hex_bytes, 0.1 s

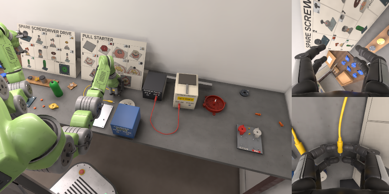R -190 980 811, 15 99 0, 27 -4 96, 9, tips 19 -13 131, 18 12 131, -18 11 131, -18 -11 131. L -763 735 987, -15 79 60, 19 62 -76, 75, tips 18 46 147, 18 -45 147, -18 -46 147, -18 45 147. Base. Camera 981, -1 79 62, 100 2 0

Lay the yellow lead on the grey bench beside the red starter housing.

800800800800800800E958007E27FC8008008008007EE80080081280080080080080080080065D800800800800800800800800800800800800800800800
